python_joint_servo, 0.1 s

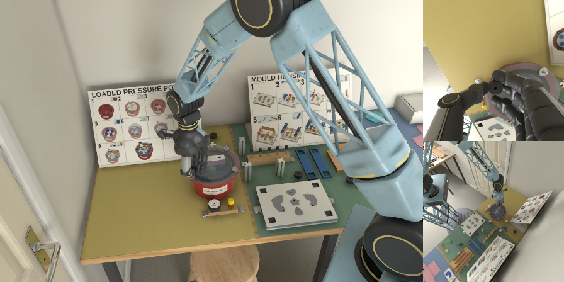R joints 8 37 -6 108 6 35 55, 680 -143 143, 0 0 -100, 29 -96 0, 23, tips 0 -20 175, 30 6 174, 0 26 179, -30 6 174. Torso joints 560. Camera 137 536 974, 43 -64 -64, -85 -53 -4
arm.servo_j([0.146, 0.648, -0.103, 1.882, 0.105, 0.617, 0.960])
arm.gripper.move(0.023)
arm.move_thumb(0.000, -0.020, 0.175)
arm.move_index(0.030, 0.006, 0.174)
arm.move_middle(0.000, 0.026, 0.179)
arm.move_ring(-0.030, 0.006, 0.174)
torso.move(0.560)

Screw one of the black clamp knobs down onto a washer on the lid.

arm.servo_j([0.046, 0.659, -0.229, 1.881, 0.235, 0.628, 1.326])
arm.gripper.move(0.009)
arm.move_thumb(0.000, -0.002, 0.166)
arm.move_index(0.030, 0.007, 0.174)
arm.move_middle(0.000, 0.001, 0.171)
